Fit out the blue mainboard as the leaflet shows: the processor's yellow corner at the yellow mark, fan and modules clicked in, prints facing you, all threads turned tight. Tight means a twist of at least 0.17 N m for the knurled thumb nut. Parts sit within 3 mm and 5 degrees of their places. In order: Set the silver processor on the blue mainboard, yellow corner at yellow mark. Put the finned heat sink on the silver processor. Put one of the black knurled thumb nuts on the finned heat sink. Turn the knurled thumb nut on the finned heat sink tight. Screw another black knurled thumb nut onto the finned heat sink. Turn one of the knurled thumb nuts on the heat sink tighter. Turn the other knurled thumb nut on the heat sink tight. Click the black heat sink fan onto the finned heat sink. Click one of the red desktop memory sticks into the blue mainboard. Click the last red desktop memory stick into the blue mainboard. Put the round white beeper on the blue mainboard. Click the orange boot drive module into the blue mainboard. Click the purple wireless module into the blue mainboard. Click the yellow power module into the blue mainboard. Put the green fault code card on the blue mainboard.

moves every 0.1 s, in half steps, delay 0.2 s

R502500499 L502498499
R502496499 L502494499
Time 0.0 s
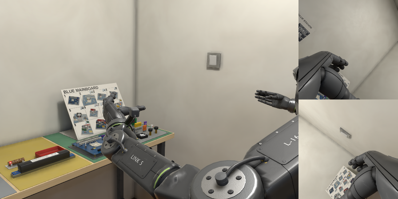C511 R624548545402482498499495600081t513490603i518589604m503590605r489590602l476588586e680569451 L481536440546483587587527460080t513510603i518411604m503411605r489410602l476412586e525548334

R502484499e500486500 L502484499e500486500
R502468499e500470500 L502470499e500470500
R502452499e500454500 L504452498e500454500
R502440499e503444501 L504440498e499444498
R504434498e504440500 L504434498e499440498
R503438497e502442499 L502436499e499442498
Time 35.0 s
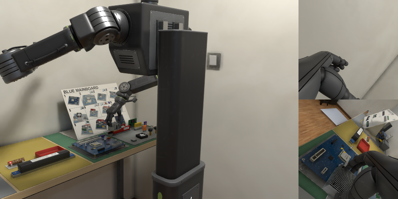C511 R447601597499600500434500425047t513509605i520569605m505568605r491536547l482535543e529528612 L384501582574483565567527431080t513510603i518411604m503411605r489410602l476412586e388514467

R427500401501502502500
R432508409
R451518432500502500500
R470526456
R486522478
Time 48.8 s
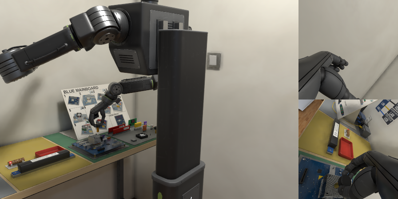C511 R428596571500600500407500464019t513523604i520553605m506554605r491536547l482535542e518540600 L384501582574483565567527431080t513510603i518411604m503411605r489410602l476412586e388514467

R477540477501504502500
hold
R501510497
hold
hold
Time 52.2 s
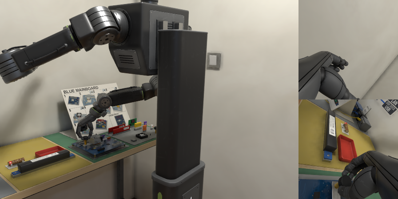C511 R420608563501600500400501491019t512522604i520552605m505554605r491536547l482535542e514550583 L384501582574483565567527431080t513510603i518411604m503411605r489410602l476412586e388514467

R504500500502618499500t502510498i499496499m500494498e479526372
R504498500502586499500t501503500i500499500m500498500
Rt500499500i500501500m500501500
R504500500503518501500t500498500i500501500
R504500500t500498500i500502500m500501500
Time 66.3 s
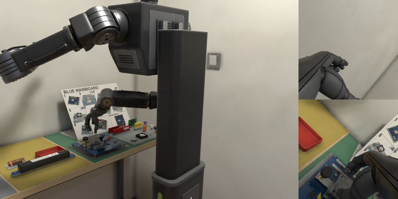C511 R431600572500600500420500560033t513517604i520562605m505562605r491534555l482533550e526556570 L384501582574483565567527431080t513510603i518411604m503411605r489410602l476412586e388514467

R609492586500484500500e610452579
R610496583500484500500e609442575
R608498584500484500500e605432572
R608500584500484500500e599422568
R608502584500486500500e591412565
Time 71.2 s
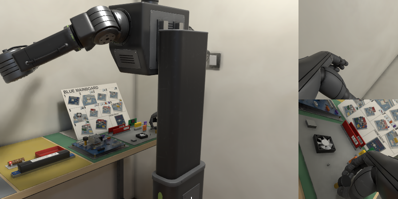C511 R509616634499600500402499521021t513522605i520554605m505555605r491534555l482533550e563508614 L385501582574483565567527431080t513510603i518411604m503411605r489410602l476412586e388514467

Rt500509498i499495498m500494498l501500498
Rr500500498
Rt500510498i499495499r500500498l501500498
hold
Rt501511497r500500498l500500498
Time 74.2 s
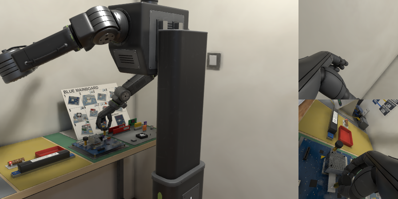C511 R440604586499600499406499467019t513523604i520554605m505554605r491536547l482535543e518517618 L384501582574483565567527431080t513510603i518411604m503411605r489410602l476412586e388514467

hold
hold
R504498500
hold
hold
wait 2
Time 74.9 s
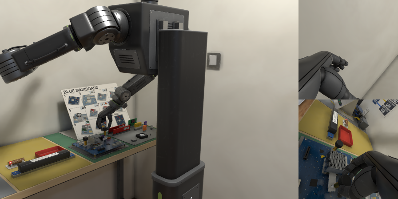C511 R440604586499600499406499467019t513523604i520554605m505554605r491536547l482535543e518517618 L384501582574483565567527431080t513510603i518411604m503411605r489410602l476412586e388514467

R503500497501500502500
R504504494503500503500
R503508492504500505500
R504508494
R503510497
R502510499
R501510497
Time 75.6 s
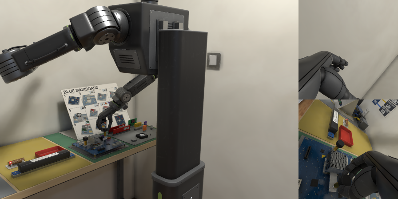C511 R440605585497600501406497467019t513523604i520554605m505554605r491536547l482535543e520520617 L385501582574483565567527431080t513510603i518411604m503411605r489410602l476412586e388514467

R502510499
R502510499
R502510499
R501508497
hold
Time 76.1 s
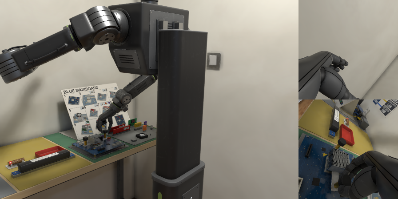C511 R440607585497600501406497467019t513523604i520554605m505554605r491536547l482535543e520521616 L384501582574483565567527431080t513510603i518411604m503411605r489410602l476412586e388514467

hold
hold
R502502495500538500500
R502500495500578500500t500513497m500493497e569590438
R504500498500610500500
R503500501501622502500
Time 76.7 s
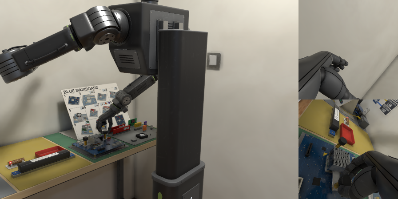C511 R440608585497600501403498476019t511522604i519552605m505554605r491536547l482535543e525528612 L384501582574483565567527431080t513510603i518411604m503411605r489410602l476412586e388514467

R503500501501626502500t505514497i500496499e518592401
R503500501503620501500t503510498i500497499m500494498
R504500500503588501500t501503499i500498499m500498499
Rt499499500i499500500m499500500
Rt499498500i499501500m500501500
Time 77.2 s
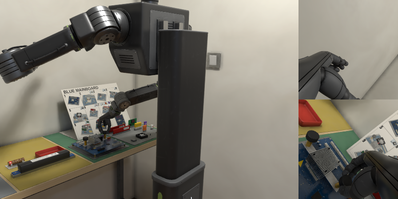C511 R440608585499600502417498556019t511524604i520554605m505556605r491536547l482535543e529546593 L384501582574483565567527431080t513510603i518411604m503411605r489410602l476412586e388514467

R504500500t499497500i499501500m500501500
Rt499497500i500502500m500502500
hold
hold
R499498498t500499500
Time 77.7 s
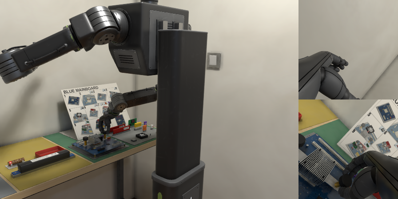C511 R440608585499600503426498567025t510520604i520557605m505558606r491536547l482535543e529547591 L384501582574483565567527431080t513510603i518411604m503411605r489410602l476412586e388514467

R483498490496500502500
R472496481494500501500
R493496475t501500500i500501500r500500501l500499502
R527498477t502500500m501500500r500498505l500498505
R549500498r500499504l500499504e539490514
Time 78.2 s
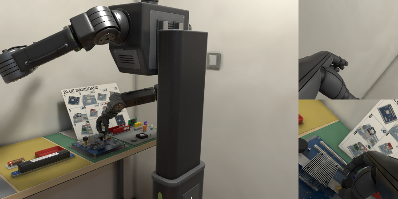C511 R437608583499600501426499567027t510519604i520557605m505559606r491536547l482535543e526548590 L384501582574483565567527431080t513510603i518411604m503411605r489410602l476412586e388514467

R552500523t502500500i500501500
R537502545m499492498r500500502l501500501
R519502553m498488497l501500501
R492502543i497491499m499491497
R466498523i498492499m500499500r500500502l500500501
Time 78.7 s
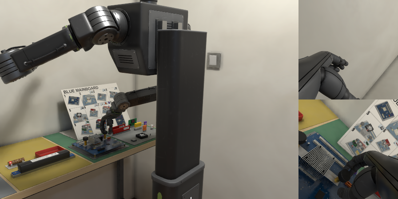C511 R444608587499600500426499567030t512519604i521564606m505559605r491535552l482533547e533545594 L384501582574483565567527431080t513510603i518411604m503411605r489410602l476412586e388514467

R451498493i500498500l500500501
R452498469i500501500m500502501r500499502l500500501
R469498453i501502500r500500501l501500501
R489498444t508505500m500501500r500500501
R516498456t510510500e508508488
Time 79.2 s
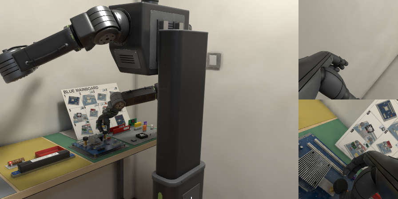C511 R437608586500600500426500567034t505512604i520558605m505558605r491534554l482533549e526547591 L385501582574483565567527431080t513510603i518411604m503411605r489410602l476412586e388514467

R540500476t504505500l500500501e529498503
R553500506t500501500
R552500530
R539502551
R519502555i499498500m498488498
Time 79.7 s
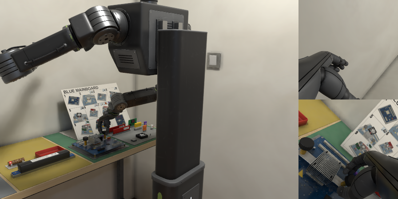C511 R442608582499600501425499567032t513520604i521561605m507569607r491534555l482533550e531546592 L384501582574483565567527431080t513510603i518411604m503411605r489410602l476412586e388514467

R492502543i497492499m499491498
R466498521i498493499m500498499
R451498493i500498500m500501500
R452498469i500501500
R468498451e464514478
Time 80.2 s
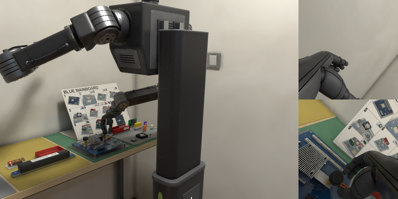C511 R440608590499600500426499567026t511519604i520558605m505558605r491534555l482533550e529545594 L385501582574483565567527431080t513510603i518411604m503411605r489410602l476412586e388514467

R489498444t509505500i500501500
R516498456t510509500
R540500476t504504500
R553498506t500501500
R553500532
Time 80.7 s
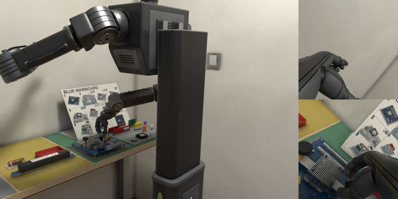C511 R438608581499600501426499567027t514520604i520559605m505560605r491534555l482533550e527548590 L384501582574483565567527431080t513510603i518411604m503411605r489410602l476412586e388514467

R539502551t498499500
R519504555t499499500m498488498
R492502543i498492499m499492498
R466500521i499493499m500498500
R451498493i500498500m500501500e449506494
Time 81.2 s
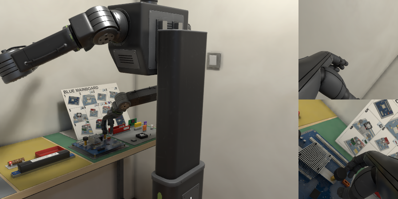C511 R444608589499600500426499567027t513520604i520560605m505558605r491534555l482533550e533545594 L385501582574483565567527431080t513510603i518411604m503411605r489410602l476412586e388514467

R452498469i500501500
R468498451
R489498444t508506500
R518498455t510510500
R542498475t504505500
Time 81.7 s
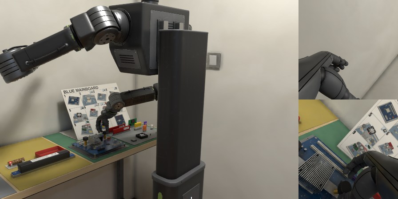C511 R436608584499600500426499567030t511516605i520559605m505559605r491534555l482533550e525547591 L385501582574483565567527431080t513510603i518411604m503411605r489410602l476412586e388514467

R553498506t500501500
R552500530m500499500
R539502551t498499500m499492499
R519504555t499499500m499488498e510480528
R492502543i498492499m500491498
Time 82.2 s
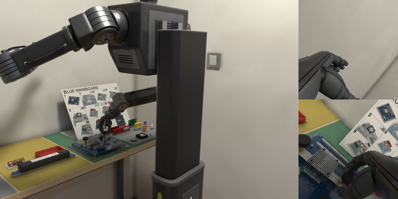C511 R443608585499600500425499567033t513520604i522566606m505564606r491534555l482533550e532546592 L384501582574483565568527431080t513510603i518411604m503411605r489410602l476412586e388514467

R464500522i499493499m500499499
R451498493i500498500m500501500
R451498467m500503501
R470498450i500501501
R491498443t509505500
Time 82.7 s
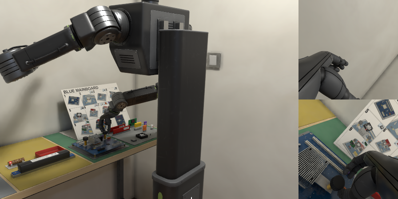C511 R438608588500600500426500567031t505515604i520558605m505558605r491534555l482533550e527546593 L385501582574483565567527431080t513510603i518411604m503411605r489410602l476412586e388514467

R516498456t511510500
R538498473t504505500
R536498489t500501500
hold
Rm499494499
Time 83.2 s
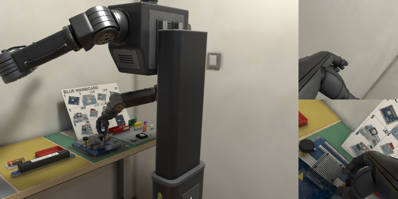C511 R440608580499600500426499567029t514521604i520559606m506565607r491534555l482533550e528548590 L384501582574483565567527431080t513510603i518411604m503411605r489410602l476412586e388514467

R510502502t499499500m498491498
R510502502m498489497
Rm498488497
R518502512m497487497e507492512
R533502527m497485496e520486522
R537502545m497484496
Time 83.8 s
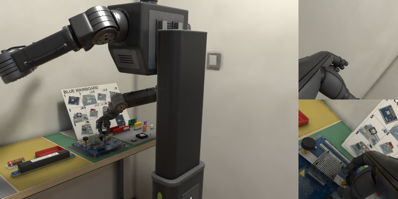C511 R440608580499600500425499566031t513520604i520559606m507566606r491534555l482533550e529547590 L384501582574483565567527431080t513510603i518411604m503411605r489410602l476412586e388514467

R528502555m497480495
R506502550i498494499m499482494
R477500532i498491498m500498499
R455498506i499497499m501507502
R447500479i500499500m501509504
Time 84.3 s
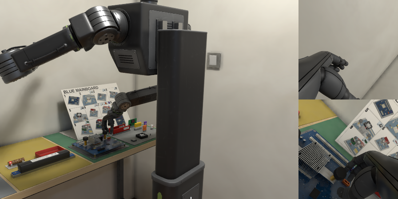C511 R444608589499600500426499567023t513519604i520560606m504549602r491534555l482533550e532544595 L385501582574483565567528431080t513510603i518411604m503411605r489410602l476412586e388514467

R458498459i500501500m501507502
R479498446t505504500
R504498448t511509500i500501500
R532500464t507509499e520504496
R548498490t501502500
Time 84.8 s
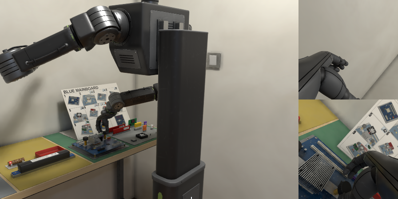C511 R436608584499600500426499567030t511516605i520558605m505559605r491534555l482533550e525548590 L385501582574483565567527431080t513510603i518411604m503411605r489410602l476412586e388514467

R555500517
R546502541
R530502555t499499500m498489498
R506502550m499488498
R478500534i498491499m500496500
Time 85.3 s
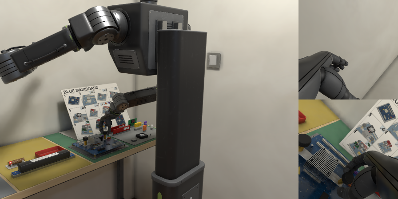C511 R443608584499600501425499566033t513520604i522566606m506565606r491534555l482533550e532545594 L384501582574483565568527431080t513510603i518411604m503411605r489410602l476412586e388514467

R456498508i500496500m500500501
R448500481i500499500m500502501
R458498459i500501500
R478498444i500501500e473512477
R503498446t511509500
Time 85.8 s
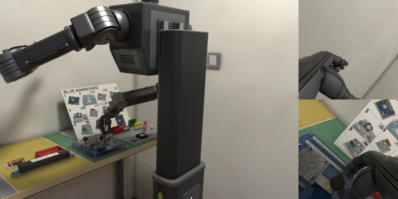C511 R438608589500600500426500567032t505514604i520558605m505558605r491534555l482533550e526546593 L385501582574483565567527431080t513510603i518411604m503411605r489410602l476412586e388514467

R531500465t508509500
R548500490t502503500
R555498517t499500500
R546500541
R530502555m498489497
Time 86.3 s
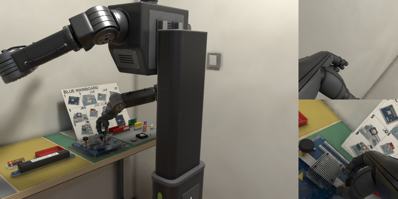C511 R440608581499600500425499567029t515521604i520559605m506565607r491534555l482533550e529547591 L384501582574483565567527431080t513510603i518411604m503411605r489410602l476412586e388514467

R507502551t499499500m499488497
R478500536i498491499m500495498
R456498508m500500501
R448500481i500499500m500502501e447510488
R458498459i500501500
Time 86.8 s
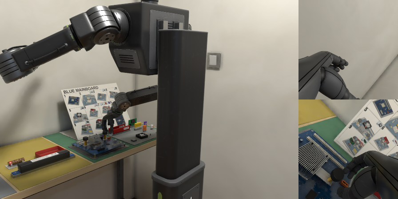C511 R442608590499600500426499567026t513520604i520558605m505557604r491534555l482533550e530545594 L385501582574483565567527431080t513510603i518411604m503411605r489410602l476412586e388514467

R478498444
R503498446t512507501
R530498463t509509500
R548500490t502503500
R554500520t499500500
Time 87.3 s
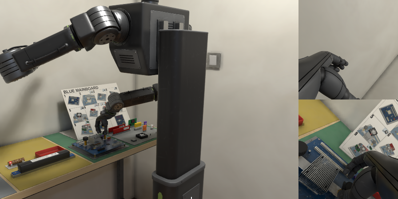C511 R437608582499600500426499567028t513519605i520559605m505559605r491534555l482533550e526547590 L384501582574483565567527431080t513510603i518411604m503411605r489410602l476412586e388514467

R547502543
R531502556m498490498
R508502553m498487497e498482525
R478500536i497492499m499495499
R456498508i499497500m499500500
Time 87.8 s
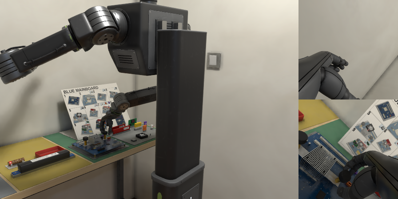C511 R444608587499600500425499567030t513520605i521564606m505560605r491534555l482533550e533545594 L384501582574483565567527431080t513510603i518411604m503411605r489410602l476412586e388514467

R447498479m500502501
R459498457i501500500
R478498444
R502498445t513506501i500501500
R530498463t511509500
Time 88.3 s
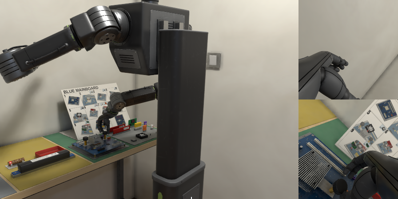C511 R437609587500600500426500567033t501513604i520558605m505559605r491534555l482533550e525546592 L385501583574483565567527431080t513510603i518411604m503411605r489410602l476412586e388514467

R548500490t503503500
R554498520t499500500e544486522
R547502543e537480530
R531502556m498490498e522478532
R509502555m498487497
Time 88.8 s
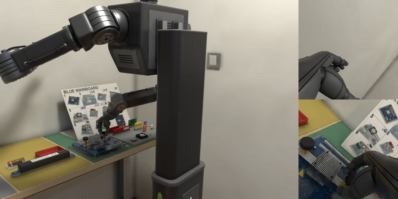C511 R441608582499600500425499566032t514520605i520560605m507569607r491534555l482533550e531546593 L384501582574482565568527432080t513510603i518411604m503411605r489410602l476412586e388514467

R479500537i497492499m500494498
R458498509m500500499
R447498479i500499500m500502501
R458498457m500502501
R477498442
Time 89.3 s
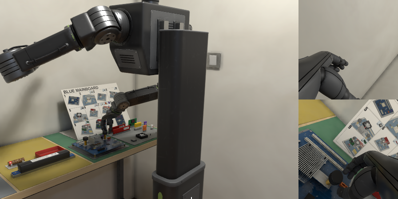C511 R440609590499600500426499567027t512519605i519558605m505557604r491534555l482533550e527545594 L385501583574483565567527431080t513510603i518411604m503411605r489410602l476412586e388514467

R501498456t513504500
R521498489t516507500
R531500515t504503500
R524500520t499500500
hold
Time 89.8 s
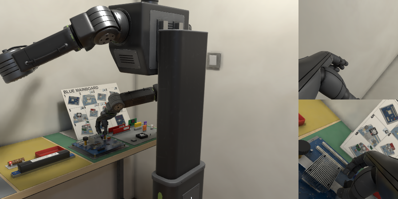C511 R438609583499600500426499567027t515520604i520559605m505559605r491534555l482533550e527547592 L384501582574483565567527431080t513510603i518411604m503411605r489410602l476412586e388514467

hold
hold
hold
R484496487e478502499
R473496479500502500500e466504491
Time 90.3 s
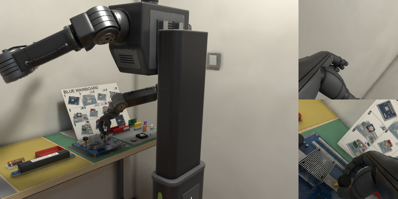C511 R440609585499600500426499567027t513519604i520559605m505559605r491534555l482533550e529546592 L384501582574483565567527431080t513510603i518411604m503411605r489410602l476412586e388514467

R492496471
R524496474
R548498495
R552498523
R539502544m499493498
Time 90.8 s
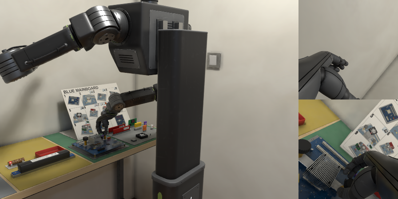C511 R439608581499600500426499567029t513519604i520559605m506563606r491534555l482533550e528547591 L384501582574483565567527431080t513510603i518411604m503411605r489410602l476412586e388514467

R520502557m498488497
R495502548i497494499m499488497
R467500525i498493499m500497499
R451498493i500498500m500501501
R449498468i500501500e449512483
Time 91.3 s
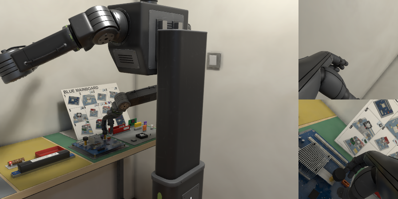C511 R443608589499600500426499567027t513519604i520559605m505557604r491534555l482533550e530544595 L385501582574483565567527431080t513510603i518411604m503411605r489410602l476412586e388514467

R468498451500500500500i500501500m500502501
R488498442t509505500
R514496452t515508501
R539498474t506505500
R553500506t500501500
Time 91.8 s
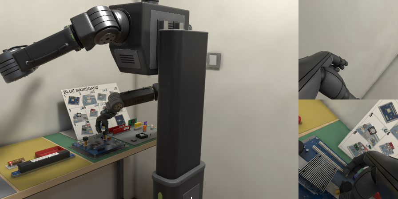C511 R436608583500600500426500567029t511518604i520559605m505559605r491534555l482533550e525547591 L385501582574483565567527431080t513510603i518411604m503411605r489410602l476412586e388514467

R553500532
R539502551
R520502557m498488497
R495502550m498487497
R467500525i498493499m500497499e462496508
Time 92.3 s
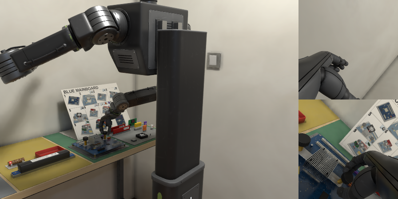C511 R443608585499600500426499567032t513520604i523565606m506564606r491534555l482533550e532545594 L383501581573482566568527432080t513510603i518411604m503411605r489410602l476412586e388514467

R452498495i500498500m500501500
R449498468
R468498451i500501500m500502501
R489498444t509505501
R512496468t515506501
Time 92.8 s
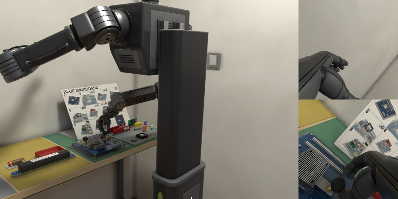C511 R437609588500600500426500568031t501515603i520558605m505558605r491534555l482533550e525546593 L385501583574483565567527431080t513510603i518411604m503411605r489410602l476412586e388514467

R528498505500494500500t509506500
R528500520500464500500t502501500
R519500514500430500500t499499500e525454563
R509500505500404500500e510438578
R504498500500394500500e493426584
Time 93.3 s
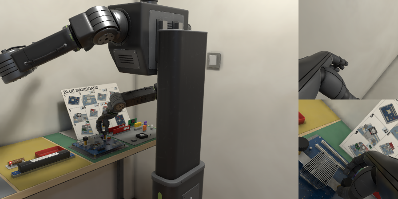C511 R439608584500600500419500559027t515520605i520559605m505559605r491534555l482533550e529543596 L384501582574483565567527431080t513510603i518411604m503411605r489410602l476412586e388514467

R504498498498390501500
R504498498498392501500
R503496501498404501500
R503496503498420501500
R503496501496430502500
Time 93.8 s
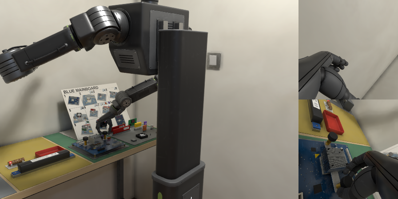C511 R440609584500600501401500486028t513519604i520559605m505559605r491534555l482533550e523527612 L384501582574483565567527431080t513510603i518411604m503411605r489410602l476412586e388514467

R501496508500448500500e384394529
R500494515
hold
hold
hold
